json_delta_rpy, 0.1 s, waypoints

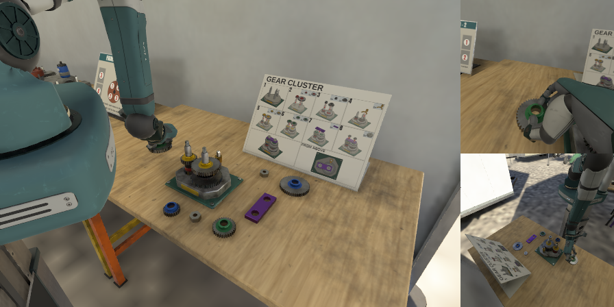R 274 441 90, -22 53 -82, 92 38 0, 15, tips 18 26 108, 17 67 108, 6 45 62. Base. Camera 174 -351 529, 35 77 -53, 90 -43 -2

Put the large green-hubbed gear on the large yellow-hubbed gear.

{"arm": {"position": {"x": 0.1, "y": -0.7, "z": 31.1}, "rotation": {"roll": 0.0, "pitch": -0.2, "yaw": -0.3}, "grip": 0.00, "thumb": {"thumb_x": 1.9, "thumb_y": 23.4, "thumb_z": -12.4}, "index": {"index_x": 5.0, "index_y": -22.6, "index_z": -14.2}, "middle": {"middle_x": 0.0, "middle_y": -0.5, "middle_z": 0.4}}, "base": {"forward": 0.1, "left": 0.0, "turn_left": 0.0}}
